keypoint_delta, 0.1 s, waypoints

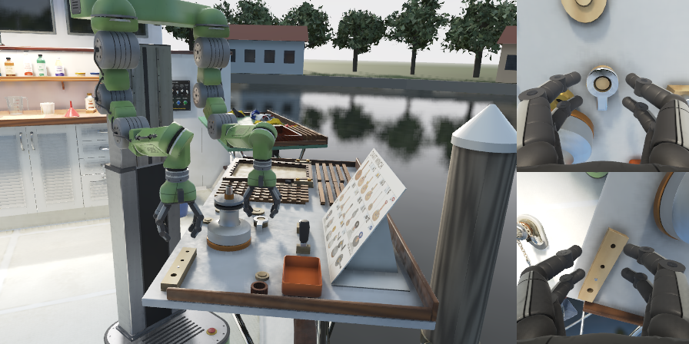R -202 464 1000, 0 100 0, 94 0 33, 53, tips 18 -34 147, 18 34 147, -18 34 146, -18 -34 147. L 21 499 1250, 0 100 0, 99 0 -10, 57, tips 18 37 146, 18 -36 147, -18 -36 147, -18 37 147. Base. Camera 549, 1 28 96, 100 -2 0

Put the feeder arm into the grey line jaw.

R501500500494499498503500501t500500500i500501500m500501500r500499499 L501517500489499501507499499t500498500i500503500m500503500r500497500 B501500500
